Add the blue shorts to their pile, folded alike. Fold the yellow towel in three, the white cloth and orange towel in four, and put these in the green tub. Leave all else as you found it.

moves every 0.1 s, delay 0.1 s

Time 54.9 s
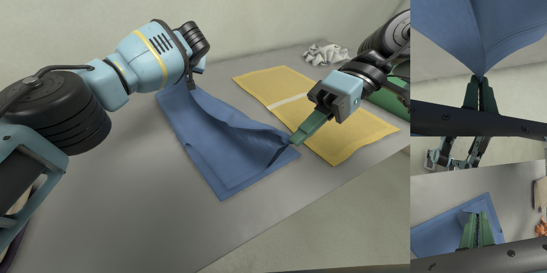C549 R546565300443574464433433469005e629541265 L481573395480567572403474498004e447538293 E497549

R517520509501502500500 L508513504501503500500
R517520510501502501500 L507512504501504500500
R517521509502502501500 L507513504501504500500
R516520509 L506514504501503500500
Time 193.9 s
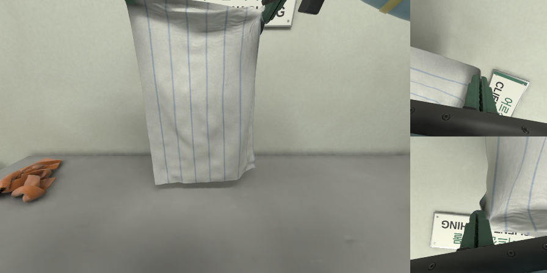C524 R537473366500538593406532487002e579503276 L457464365500537593500407537002e421500276 E500524

R501501510 L501501511
R502501516502501500500 L501502517502500500500
R502501519503501500500 L501501520503500500500
R501501520504500500500 L501501522504500500500
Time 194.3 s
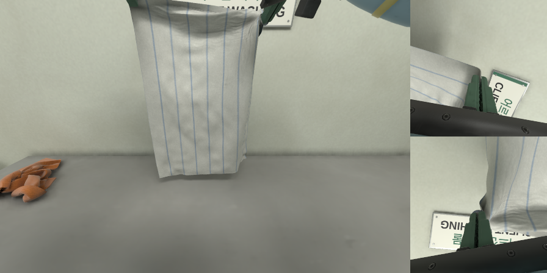C524 R538473371500536593406532488002e576504277 L457465371500536593500407536002e425501277 E500524

R501501519504500500500 L501501521504500500500
R502501516503500500500 L501501516
R501500511502500500500 L500500511502500500500
R501500505 L500499505
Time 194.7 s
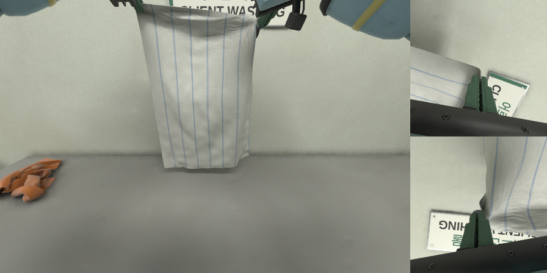C524 R538473378500532595406533489002e573505278 L458465378500532595500405532002e430501277 E500524

L500500502
R500500500
hold
hold
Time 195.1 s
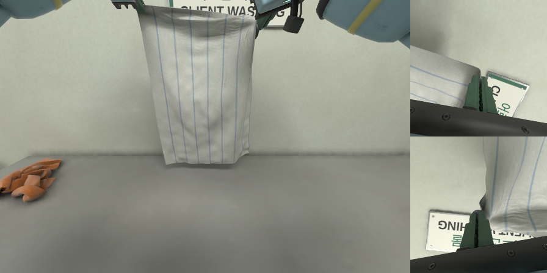C524 R538473379500531595406533489002e573505278 L458465379500531595500405531002e431501277 E500524

hold
hold
R500507496499501500500 L500507496499500500500
R500515493497501500500 L500516493497500500500
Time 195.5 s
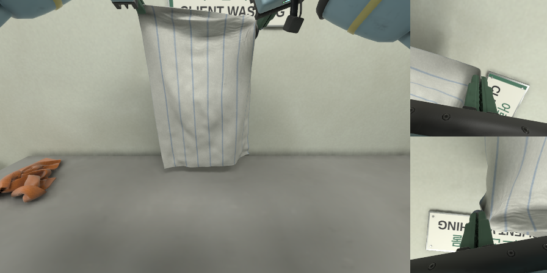C524 R538474378500531595406533490002e574506279 L458466379500531595500405531002e429502278 E500524

R500523489495500500500 L499524489495500500500
R500528485494499500500 L500528485494501500500
R501529482494500500500 L500528481494501500500
R501527480494500500500 L500527479493500500500e476510500
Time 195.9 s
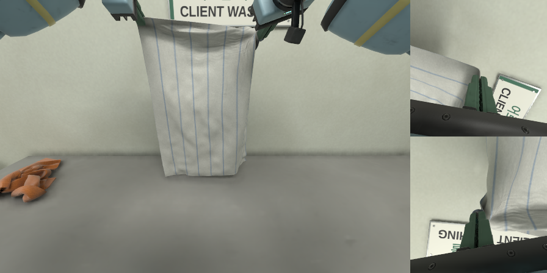C524 R538484373500537593406532487002e583510279 L458476374501537593500407537002e418509280 E500524

R500526479493500500500 L500526477493500501500
R501524477493500500500 L500524476493500501500
R501524476493500500500 L500524475493500500500
R500524476493500500500 L500524474493500500500
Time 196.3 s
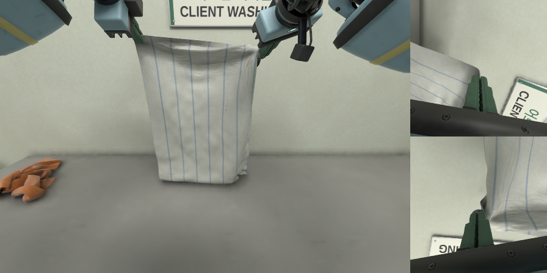C524 R538495364500546589406530484002e591514278 L458487364500546589500411546002e409513280 E500524

R500523476493500500500 L500523474493500500500
R500523475493500500500 L500524474493500500500
R501523476493501500500 L500524474493500500500
R500524477493501500500 L500524475492500500500
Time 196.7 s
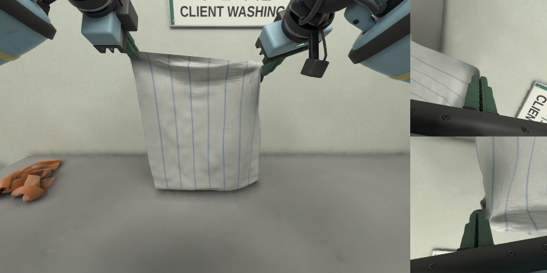C524 R538505353500554584406528481002e596517277 L458497353500554584500416554002e403517280 E500524

R500524476492500500500 L500524475492500500500
R500524476492500500500 L500524476492500500500
R501524476492500500500 L500525476491500500500
R500525477491500500500 L500525476491500500500e488501494
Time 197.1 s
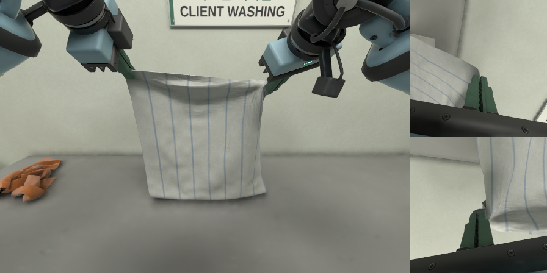C524 R538515343500563578406526479002e601520276 L458507342501563577500423563002e399521279 E500524

R500524477491500500500 L500524475492500500500e487496491
R500524476492500499500 L500523474492500500500e487495490
R500524476492500499500 L501525475491500500500e488496491
R501525477491500500500 L501524476491500500500e490498493
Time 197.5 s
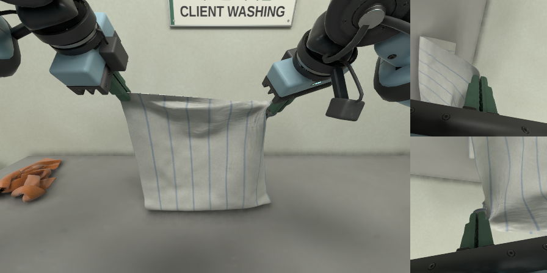C524 R538526333500572569406524476002e604522275 L458518331500572570500430572002e393519275 E500524

R500524477491500500500e509500494 L500525476491500500500e490498492
R500524476492500500500e509500494 L500525475491500500500e490499492
R500523476492500500500e507504496 L500524475492500500500e492502496
R500523477492500500500e507506498 L500523476492500500500
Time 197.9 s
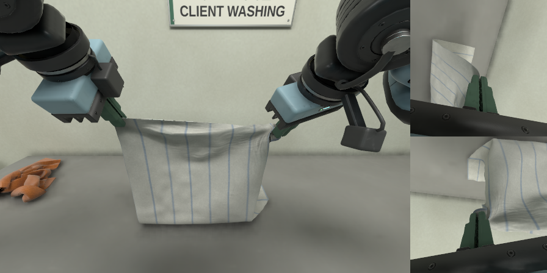C524 R538536322500580560406521473002e607524273 L458528320500580560500440580002e389519273 E500524

R500519482493500500500e504503498 L500519482493500500500
R500513487495500500500e504500497 L500513487495500500500
R500506493e502499498 L500506493
Re501499499
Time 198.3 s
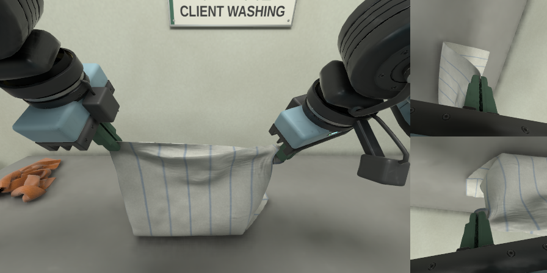C524 R538543315500585553406518471002e609524272 L458535313500585553500447585002e388521272 E500524

L500500500
hold
hold
hold
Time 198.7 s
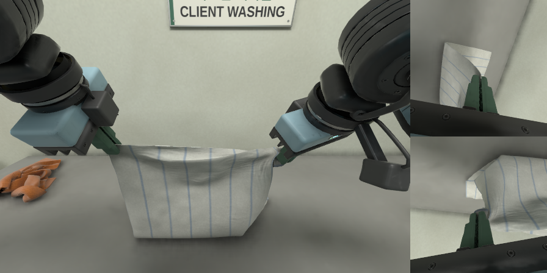C524 R538543315500585553406518471002e609524272 L458536313500585553500447585002e388521272 E500524

hold
hold
hold
hold
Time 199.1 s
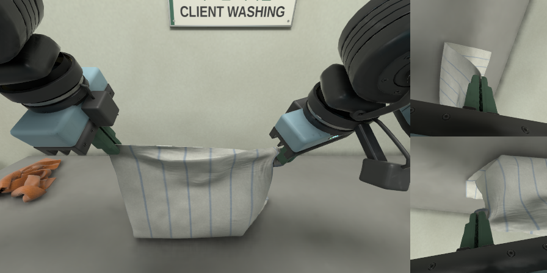C524 R538543315500585553406518471002e609524272 L458536313500585553500447585002e388521272 E500524

hold
hold
hold
hold
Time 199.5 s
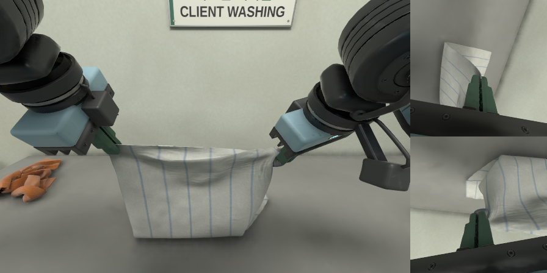C524 R538543315500585553406518471002e609524272 L458536313500585553500447585002e388521272 E500524

hold
hold
hold
hold
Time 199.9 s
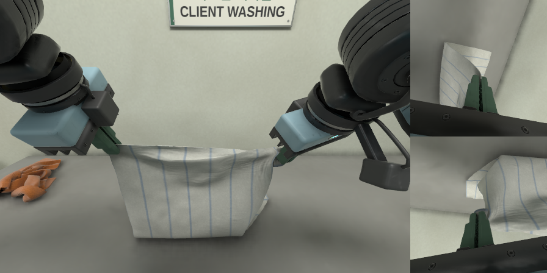C524 R538543315500585553406518471002e609524272 L458536313500585553500447585002e388521272 E500524

hold
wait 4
R500500501 L500500501
R500500502 L500500502 B498500500
R500500503 L500500503 B497500500
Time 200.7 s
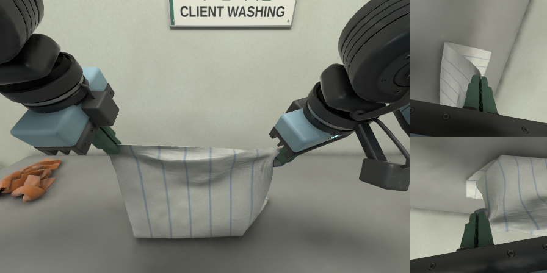C524 R538543315500585553406518471002e609524272 L458536313500585553500447585002e388521272 E500524

R500500504 L500500504 B495500500
R500500506 L500500505 B494500500
R500500508 L500500507 B493500500
R500500508 L500500508 B492500501
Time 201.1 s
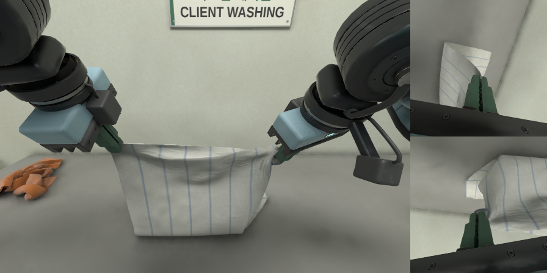C524 R538543318500585553406518471002e608525273 L458536316500585553500447585002e388522273 E500524

R500500509 L500500510 B490500501
R500500511 L500499511 B489500500
R500499512 L500499512 B488500500
R501500513 L500500513 B487500500
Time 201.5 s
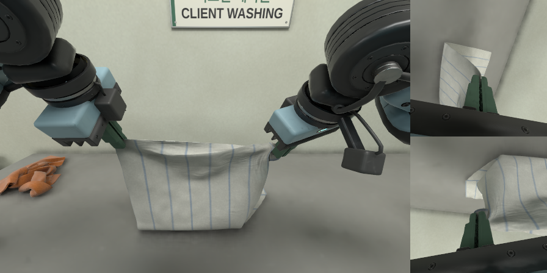C524 R538543322500585553406518471002e607525273 L458535320500585553500447585002e389522274 E500524

R500500514 L500501514 B486499501
R500500514 L500500514 B485499501
R500500515 L500500515 B484500501
R500499516 L500499516 B484500500
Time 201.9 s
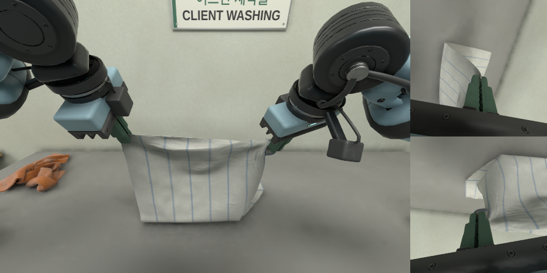C524 R538543329500585553406518471002e605526275 L458536327500585553500447585002e391523276 E500524

R500499517 L499500517500501500500 B484500500
R501500516 L500500517 B484500501
R501501517 L500500517 B483500501
R500500517 L500499517e504499502 B483500501
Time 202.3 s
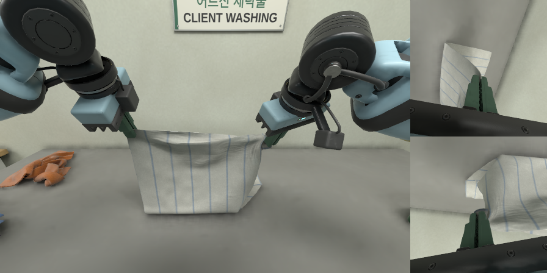C524 R538543335500585553406518471002e603526276 L458536333500585553501447585002e393524276 E500524

R500499516 L500499516e505497502 B483500500
R500500516 L500500516 B483499500
R500501516 L500500516 B484499500
R500500516 L500500516 B484500501
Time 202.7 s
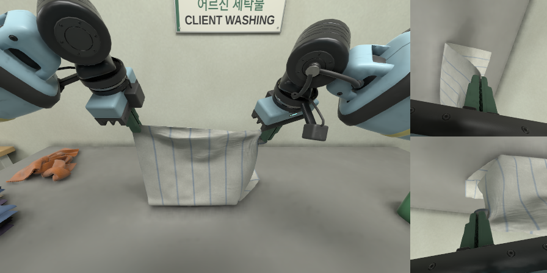C524 R539544343500585553406518471002e600527279 L458536341500585553501447585002e396523279 E500524

R500500516 L500500516 B485500501
R499500514 L499501515 B485500501
R501500513500501500500 L500500513 B486500500
R501500513 L501500513 B487500500
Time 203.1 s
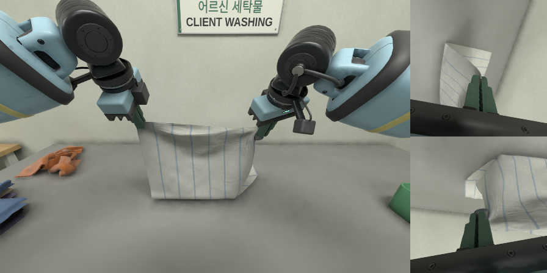C524 R539544349500585553406518471002e597527280 L458536347500585553501447585002e399524280 E500524

R500499512 L500499512 B489500500
R500500511 L499500511 B490500501
R500500510 L500500509500500499500 B491500501
R500500507 L501500507 B492500500
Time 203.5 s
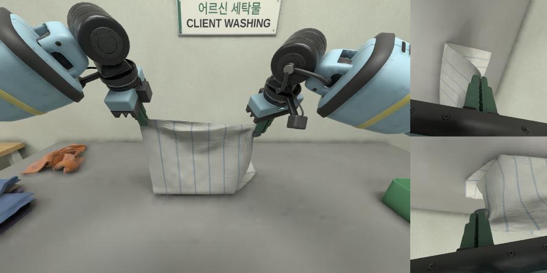C524 R539543354500585553406518472002e595527282 L458536352500585553501447585002e402524282 E500524

R500500506 L500500507500500500500 B493500500
R500500506 L500500506 B494500500
R500500504 L499500504 B496500500
R500500502 L500500502 B497500500
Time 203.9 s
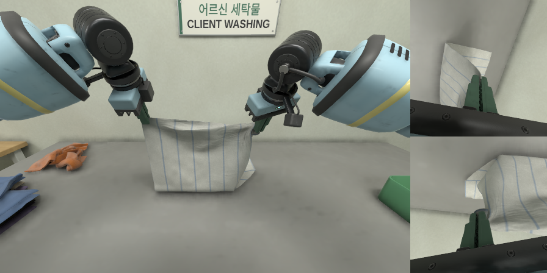C524 R539543357500585553406518472002e593527282 L458536355500585553501447585002e403524282 E500524

hold
hold
hold
hold
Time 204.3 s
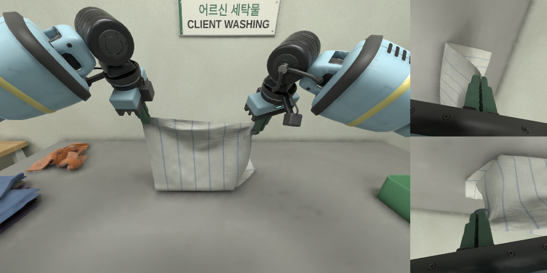C524 R539543357500585553406518472002e593527282 L458536355500585553501447585002e403524282 E500524

L500500500
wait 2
R500503497 L500503496
R501507491499500500500 L500508491499500500500
R502513484498500500500 L500513484498500500500
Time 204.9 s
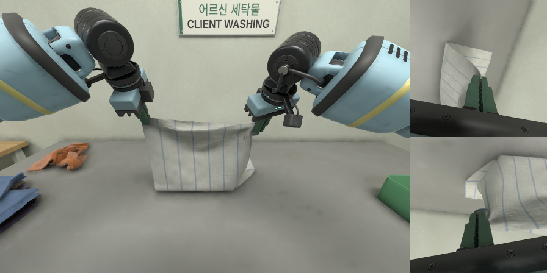C524 R539545355500585553406518472002e595527282 L458538353500585553501447585002e402525282 E500524

R503518479498500500500 L501518479498500500500
R503521476498500500500 L502521476498500500500
R502520476497500500500 L501522476497500500500
R502520476497500500500 L500522476497500500500
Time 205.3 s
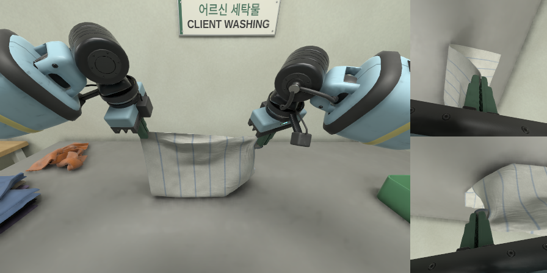C524 R540554344500587550406517471002e601532280 L459547342501587550501450587002e396529281 E500524

R502521477497500500500 L500522476497500500500
R502521476497501500500 L500523476497500500500
R502521477497501500500 L501522477497500501500e489507495
R502521478497500500500 L500522477496500501500e490505495
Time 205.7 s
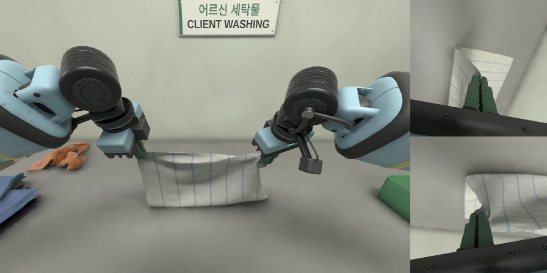C524 R540563334500588547406516471002e607536277 L459556332500588547501453588002e391533279 E500524

R502521478496500500500 L500522477496500500500
R502521479496500500500 L500523477496500500500
R501522479496500499500 L500523477496500500500
R501522479496500500500 L499523477496500500500
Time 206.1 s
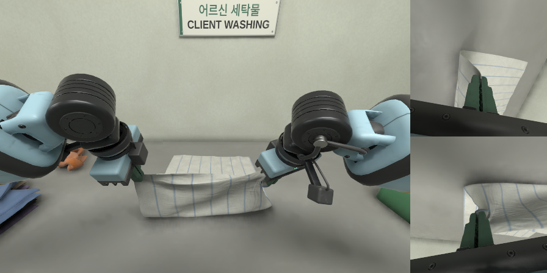C524 R541571326500591542406515470002e610540275 L459566323500590543501457590002e387538277 E500524

R501522479496500500500 L499523478496500500500
R501522479496500500500 L500523478496500500500
R501521479496500500500 L500523478496500500500
R501520479496500500500 L499523477495500501500
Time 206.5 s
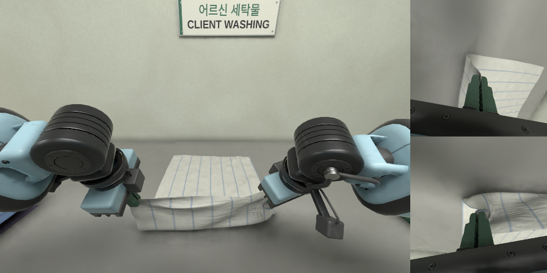C524 R541581317500593537406512469002e613544274 L459575314501593538501462593002e384542276 E500524

R501519479496501500500 L499523477495500501500
R501520478496502500500 L500523477495500500500
R501520478495503500500 L500523477495500500500e495508497
R502519477494503500500e504505497 L499523477495500500500e496507497
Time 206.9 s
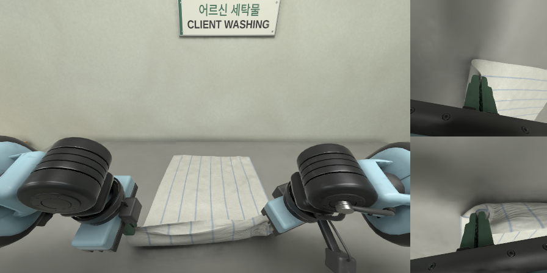C524 R541590306500595530405510471002e615548272 L459586303500595531501469595002e383546275 E500524

R502518477494503501500 L499522478495500500500
R501517477495503501500 L499522478494500500500
R501517477495503500500 L500523477494500501500
R501515480495503500500 L500520480495500501500
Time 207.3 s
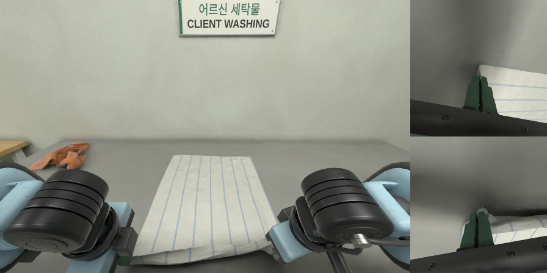C524 R541596297500597524404507474002e617550271 L458595294500597524501476597002e381550274 E500524

R501511485496503500500 L499515485497500500500
R501506491 L499509492498500500500
L499503497
hold
